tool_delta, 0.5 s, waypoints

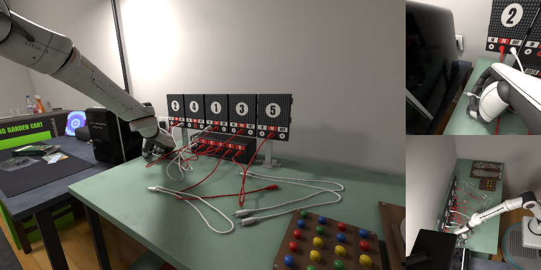R -246 319 816, -42 85 32, 58 -1 81, 0, tips 25 53 154, 26 78 156, 9 63 89, -14 60 80, -31 59 72. Base. Camera 1097, -2 28 96, 100 6 0

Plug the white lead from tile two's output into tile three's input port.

R508476487505500493500t500503499i501497499m500500501r500501500l501500500 B500500500
